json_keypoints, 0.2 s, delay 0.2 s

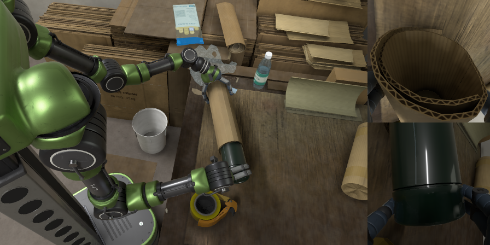R 509 -357 824, 77 -3 -63, 59 -32 74, 84, tips 0 -50 145, 12 51 147, -12 50 147. L 719 -7 809, 10 -53 -84, 79 -48 39, 97, tips 0 58 146, 12 -56 147, -12 -56 147. Camera 78 -581 1781, 35 46 -82, 81 -59 2
{"right": {"points": [415.9, -353.4, 900.4, 478.1, -340.2, 786.1, 539.4, -373.7, 862.7], "thumb": [0.0, -50.5, 145.1], "index": [11.5, 50.6, 146.9], "middle": [-11.5, 49.9, 146.7]}, "left": {"points": [707.5, 56.6, 910.0, 765.0, -35.3, 832.2, 673.1, 20.5, 786.2], "thumb": [0.0, 57.8, 146.0], "index": [11.5, -56.3, 146.7], "middle": [-11.5, -56.1, 147.3]}}

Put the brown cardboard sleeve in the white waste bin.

{"right": {"points": [391.5, -415.2, 899.9, 486.3, -413.7, 813.9, 519.1, -424.2, 896.1], "thumb": [0.0, -24.6, 143.1], "index": [11.5, 29.9, 145.9], "middle": [-11.5, 30.0, 145.7]}, "left": {"points": [707.0, 148.1, 915.3, 778.7, 59.7, 851.6, 700.4, 94.9, 796.5], "thumb": [0.0, 52.0, 146.8], "index": [11.5, -52.6, 147.9], "middle": [-11.5, -51.6, 147.7]}}
